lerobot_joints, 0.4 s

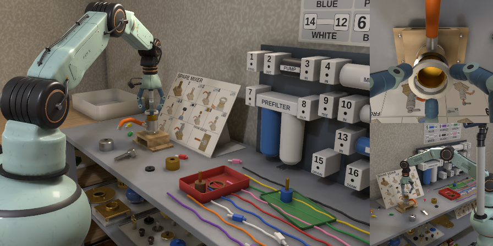R joints -30 48 61 -4 64 -24, 547 319 152, 0 1 -100, 58 82 1, 51, tips 0 -34 146, 28 17 146, -28 17 146. Torso joints 270. Base. Camera -345 -907 547, 63 72 -29, 75 -66 -1
{"j1.pos": -29.6, "j2.pos": 47.6, "j3.pos": 61.0, "j4.pos": -4.1, "j5.pos": 64.1, "j6.pos": -23.6, "grip.pos": 36, "thumb_x.pos": 0.0, "thumb_y.pos": -34.0, "thumb_z.pos": 146.4, "index_x.pos": 28.4, "index_y.pos": 16.9, "index_z.pos": 146.2, "middle_x.pos": -28.3, "middle_y.pos": 16.7, "middle_z.pos": 146.2, "t1.pos": 269.6, "forward.pos": 0.0, "left.pos": 0.0, "turn_left.pos": 0.0}

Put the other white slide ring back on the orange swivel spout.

{"j1.pos": -29.6, "j2.pos": 48.0, "j3.pos": 61.1, "j4.pos": -4.1, "j5.pos": 63.6, "j6.pos": -23.5, "grip.pos": 25, "thumb_x.pos": 0.0, "thumb_y.pos": -29.5, "thumb_z.pos": 146.0, "index_x.pos": 24.2, "index_y.pos": 13.9, "index_z.pos": 145.4, "middle_x.pos": -23.7, "middle_y.pos": 13.8, "middle_z.pos": 145.0, "t1.pos": 269.5, "forward.pos": 0.1, "left.pos": 0.0, "turn_left.pos": 0.0}
